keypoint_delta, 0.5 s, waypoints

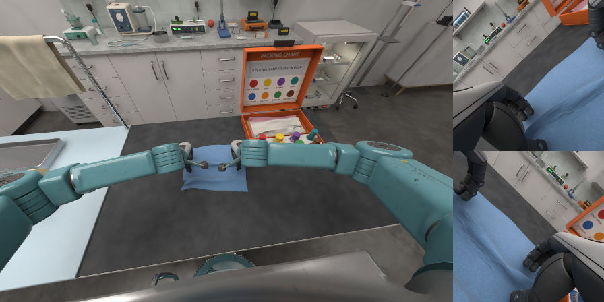R 39 501 340, -1 100 2, -14 -2 99, 44, tips 15 17 124, 21 76 126, 4 76 125. L -145 501 331, 0 100 3, 14 3 -99, 44, tips 15 -18 124, 21 -76 125, 4 -77 125. Base. Head -8 52. Camera 520, 0 79 62, 100 0 0

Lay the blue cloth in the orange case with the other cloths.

R500502500500501495499501504t500500500i500500500m500501500 L500503500500500495499499504t500500500i500500500 B500500500
